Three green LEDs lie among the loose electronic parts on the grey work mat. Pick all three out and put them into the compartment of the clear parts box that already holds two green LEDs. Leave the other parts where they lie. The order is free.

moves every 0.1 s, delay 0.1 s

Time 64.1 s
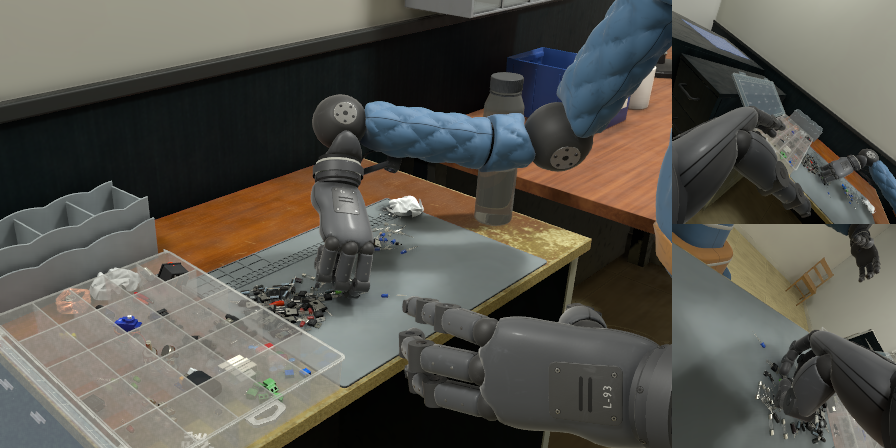C525 R497625465478597493524499403000t517536608i525557609m506544575r487540567e572584499 L525573367492533594600499509096t517513622i529394624m506393625r482393621e627582314

R501502500
hold
hold
R500500500i500500501
Rt500503500i500498501
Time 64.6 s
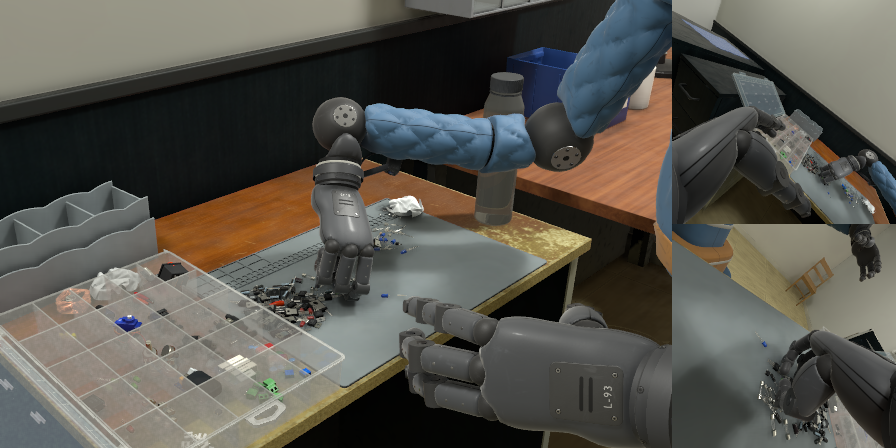C525 R497626465478597493524499403000t517536608i525556608m506544575r487540567e572584499 L525573367492533594600499509096t517513622i529394623m506393625r482393621e627582314

Rt500505500i500496501
Ri500496501
Rt500501500i500498501
Rt501502498i500499499m500500499r500501499
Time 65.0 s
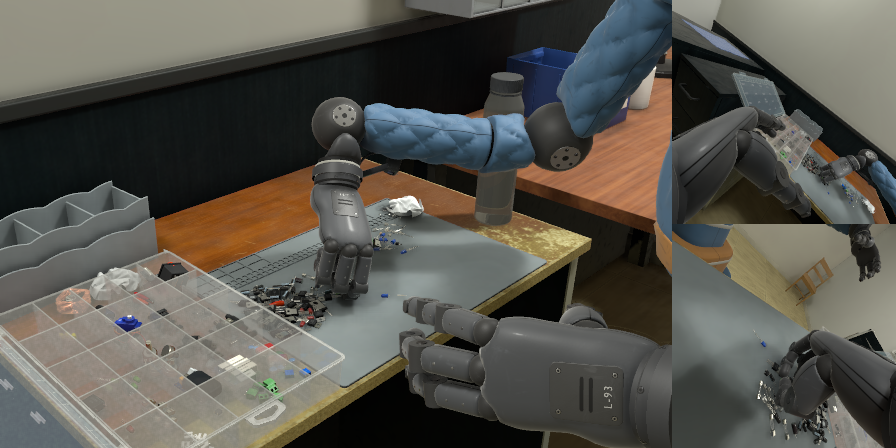C525 R497626465478597493524499403000t517538609i524553609m506544575r487540567e572584499 L525573367492533594600499509096t517513622i529394624m506393625r482393621e627582314

Rt501504497i500498498m500500497r500500497
hold
R501500500t501505497i500496498m500500497r500500497
Ri500496499m500500497r500500497
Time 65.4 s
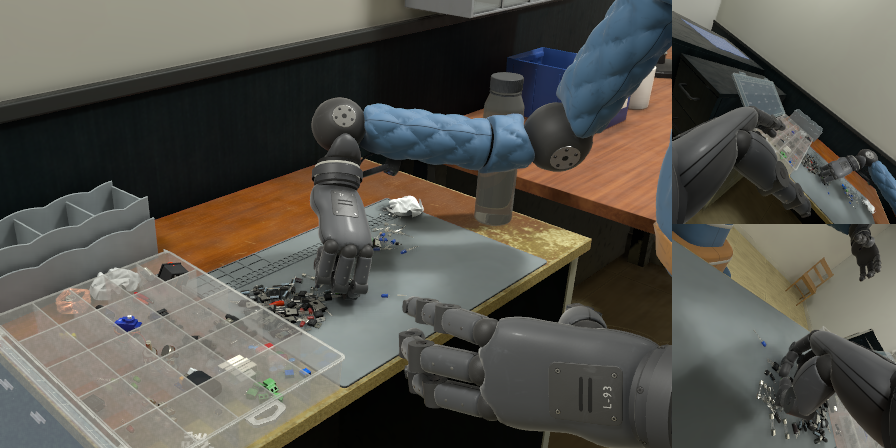C525 R497626465478597493524499403000t517538608i525553608m506544573r487540565e572584498 L525573367492533594600499509096t517513622i529394624m506393625r482393621e627582314

Rm500500497r500500497
R501499500i500497499m500500497r500500497
R501497500
R501495501m500500497r500501498
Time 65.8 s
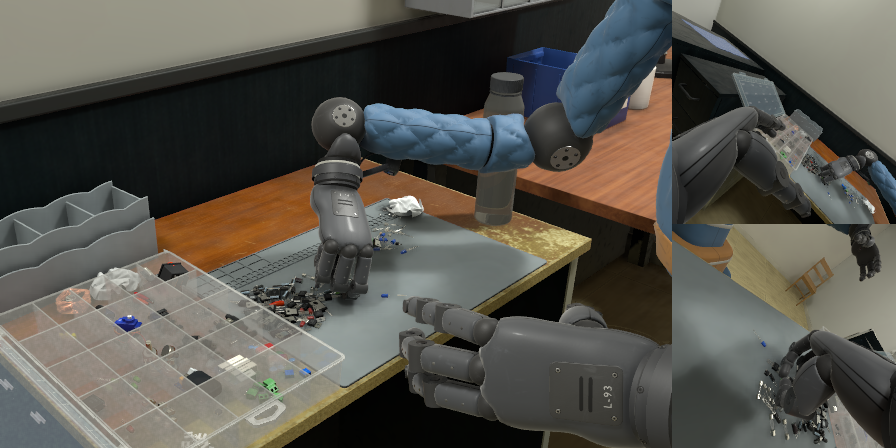C525 R497626465478597493524499403000t517538608i524553609m506544569r487540561e572584498 L525573367492533594600499509096t517513622i529394623m506393625r482393621e627582314

R502492501t501504498i500498499m500500497
R502489500m500500499r500501499
R502488500r500501501
R502488501m500500502r500500501
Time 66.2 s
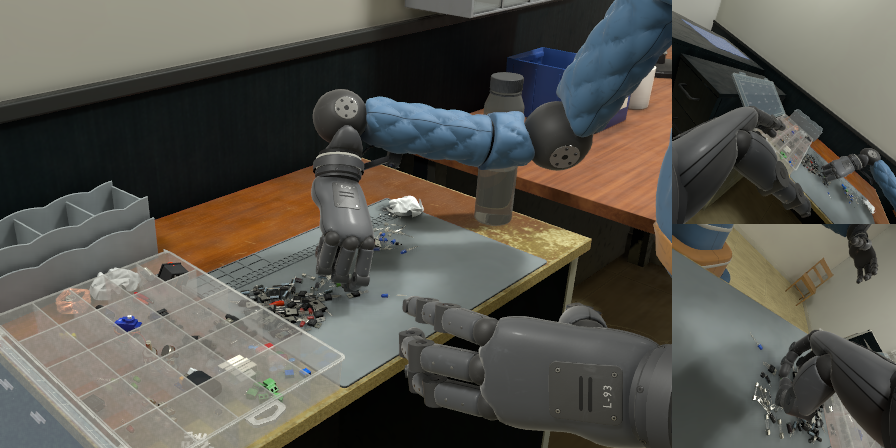C525 R497623465478597493524499403000t517538608i525553609m506544567r487541559e572584499 L525573367492533594600499509096t517513622i529394623m506393625r482393621e627582314

R502492501
R501496500
hold
hold
R497490497500503502500
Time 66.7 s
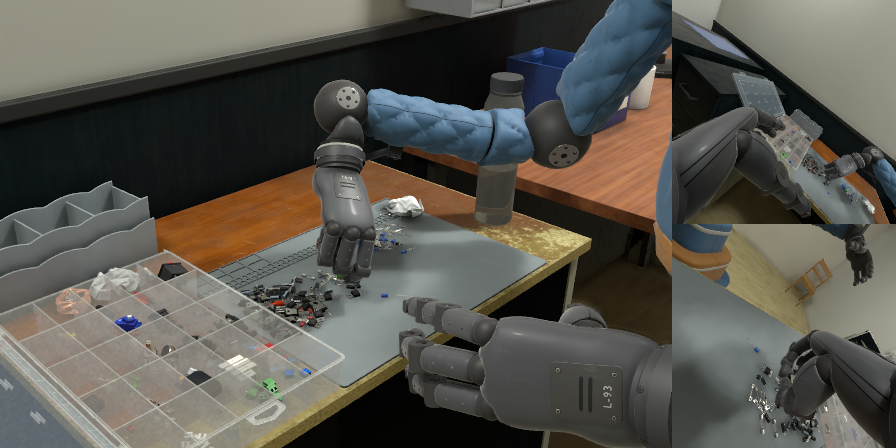C525 R497620465478597493524499403000t517538608i525554609m506544568r487541560e572583500 L525573367492533594600499509096t517513622i529394623m506393625r482393621e627582314

R493482494499506505500e501503493
R489479489498509508500
R485481485497513510500
R482484483495514511500
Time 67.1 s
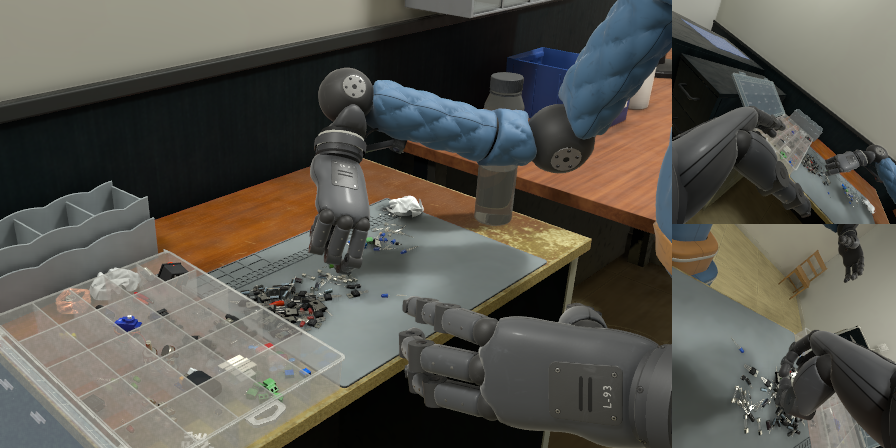C525 R495615464472596494518499402000t517538608i525554609m506544568r487541560e573584497 L525573367492533594600499509096t517513622i529394623m506393625r482393621e627582314

R480487482494514511500
R479489482493514510500
R478491481492513509500
R477493480491513509500e501504483
